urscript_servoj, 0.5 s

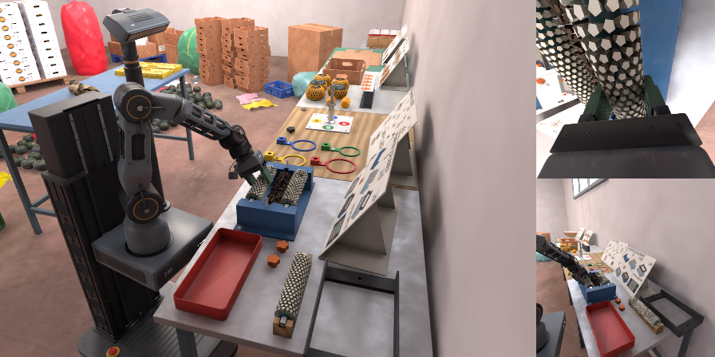R joints -62 0 127 -42 37 -11, 316 313 80, 53 13 -84, -81 -20 -55, 50. Torso joints 335. Base. Camera 907 -654 757, -44 74 -51, 87 50 -1
servoj([-1.0761, 0.0069, 2.2131, -0.7407, 0.6505, -0.1898])
rq_move(118)
set_torso([0.335])
set_base([0.000, 0.000, 0.0000])

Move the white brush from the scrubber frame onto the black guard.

servoj([-1.0640, -0.0896, 2.1103, -0.5974, 0.8012, -0.3887])
rq_move(145)
set_base([0.000, 0.000, 0.0001])
